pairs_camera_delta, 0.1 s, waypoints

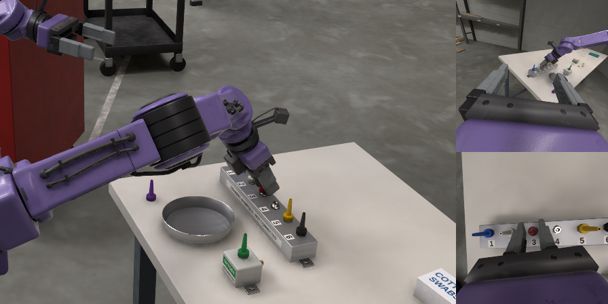R 76 62 1517, 38 65 66, 52 44 -73, 28. L -275 -229 1620, 94 29 -17, -29 43 -86, 94. Camera 819, 8 -88 -47

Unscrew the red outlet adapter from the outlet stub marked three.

R: position x=+1 y=+0 z=-2 rotation rx=-3.7 ry=+38.1 rz=+19.8 | L: position x=+1 y=+0 z=+0
